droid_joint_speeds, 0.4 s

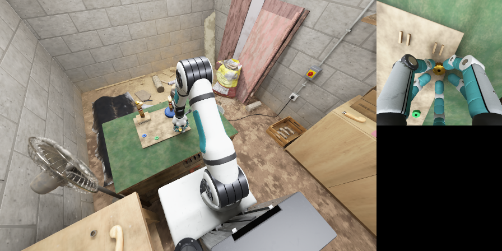R joints 5 47 105 0 28 -150, 569 -44 43, 0 0 -100, -82 57 0, 34, tips 0 -25 147, 24 -8 146, 15 20 146, -15 20 147, -23 -8 146. Torso joints 778. Base. Camera 9 156 895, 53 -25 -81, -42 -91 0

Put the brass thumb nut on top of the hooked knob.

[0.00, 0.08, -0.03, 0.00, -0.05, 0.00, 0.86, 0.000, 0.017, 0.001, -0.015, 0.004, 0.000, -0.010, -0.014, 0.000, 0.008, -0.011, 0.000, 0.015, 0.004, 0.000, 0.000, 0.000, 0.000, 0.000]
